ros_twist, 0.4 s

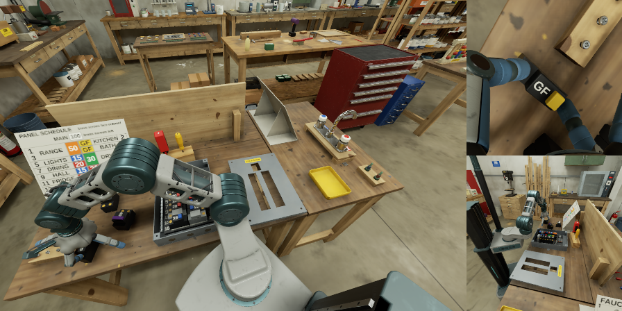R 521 360 64, 18 25 -95, 79 -62 -1, 48, tips 0 -34 157, 124 0 138, 0 33 157, -124 0 138. Base. Head -43 46. Camera -1 108 750, 51 -48 -72, -68 -73 0

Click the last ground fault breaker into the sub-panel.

twist: {linear: {x: 0.000, y: 0.000, z: 0.000}, angular: {x: 0.00, y: 0.00, z: 0.00}}
gripper: {position: 0.024}
thumb: {thumb_x: 0.000, thumb_y: 0.016, thumb_z: -0.013}
index: {index_x: -0.011, index_y: 0.000, index_z: 0.010}
middle: {middle_x: 0.000, middle_y: -0.034, middle_z: -0.024}
ring: {ring_x: 0.012, ring_y: 0.000, ring_z: 0.010}
cmd_vel: {linear: {x: 0.000, y: 0.000}, angular: {z: 0.000}}
head: {pan: 0.00, tilt: 0.00}
